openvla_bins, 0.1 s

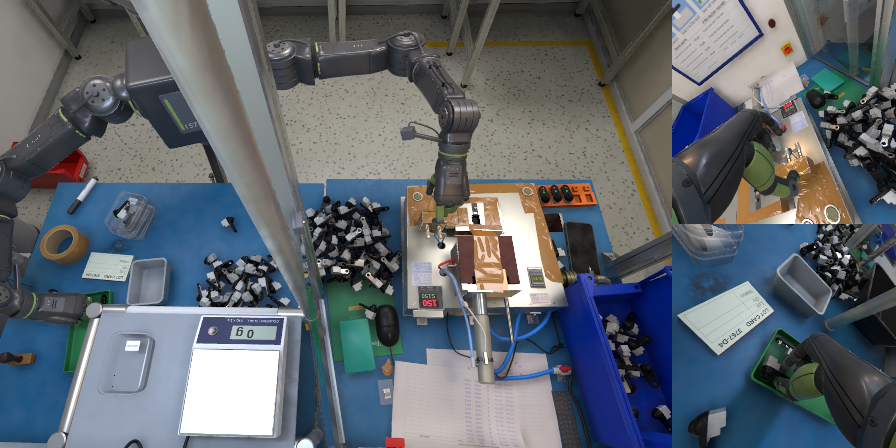R -680 229 1007, -21 43 88, 97 -3 25, 0, tips 15 38 124, 17 55 126, 6 44 71, -10 41 63, -21 40 57. L 227 -40 894, -6 42 91, -7 -91 41, 40, tips 16 -9 116, 15 -85 117, 7 -43 74, -10 -40 66, -21 -39 59. Base. Camera 1014, -3 -41 -91

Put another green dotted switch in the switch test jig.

128 125 123 128 128 128 0 128 128 128 128 128 128 128 128 128 128 128 127 128 128 128 128 128 128 128 128 128 107 128 128 128 128 128 128 128 128 128 128 128 128 128 128 128 128 128 128
